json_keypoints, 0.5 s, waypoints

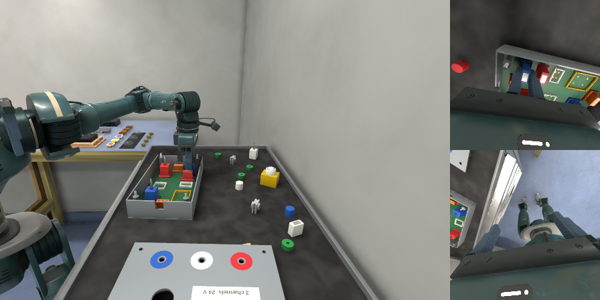R 284 52 1300, 0 0 -100, 0 -100 0, 110. L 250 513 1123, 0 1 -100, 68 -73 -1, 14. Base. Camera 799 80 1457, -63 69 -37, 73 68 3
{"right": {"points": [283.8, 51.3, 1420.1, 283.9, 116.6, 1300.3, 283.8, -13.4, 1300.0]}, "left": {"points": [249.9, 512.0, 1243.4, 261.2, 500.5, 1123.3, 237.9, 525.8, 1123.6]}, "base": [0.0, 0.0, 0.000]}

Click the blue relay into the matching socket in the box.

{"right": {"points": [283.7, 51.2, 1420.2, 283.8, 116.6, 1300.3, 283.7, -13.4, 1300.0]}, "left": {"points": [249.1, 512.6, 1219.6, 257.8, 504.0, 1099.5, 239.9, 523.4, 1099.8]}}
